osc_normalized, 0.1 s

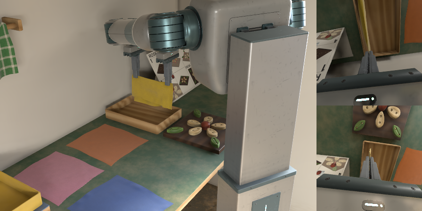R 608 -20 193, -1 0 -100, -50 87 0, 3. L 779 80 193, 0 0 -100, -50 87 0, 3. Base. Camera -957 734 890, 83 -37 -43, -42 -91 -2

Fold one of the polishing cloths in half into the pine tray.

[0.019, -0.014, -0.051, 0.000, 0.000, 0.000, 0.91, 0.022, -0.010, -0.053, -0.001, -0.004, 0.014, 0.93, 0.000, 0.000, 0.000]
